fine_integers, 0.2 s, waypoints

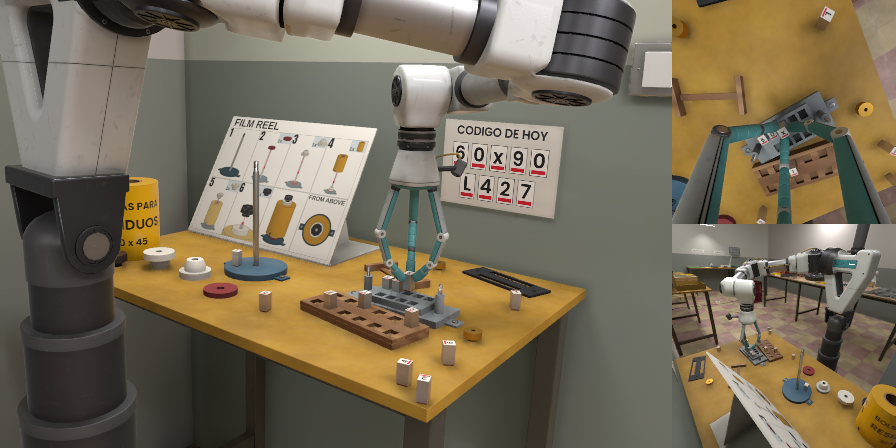R 481 -176 858, 1 0 -100, -83 -56 -1, 15, tips 0 -15 199, 10 6 199, -12 8 199. Base. Camera -329 -737 1162, 73 65 -23, 67 -74 3
48101,-17560,85772,-27697,14781,-220,1462,0,-1490,19881,1013,572,19872,-1228,789,19939,0,0,0

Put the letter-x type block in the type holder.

48049,-17592,85575,-27691,14792,-182,38,0,-1250,19813,1000,585,19841,-1024,569,19893,0,6,-1
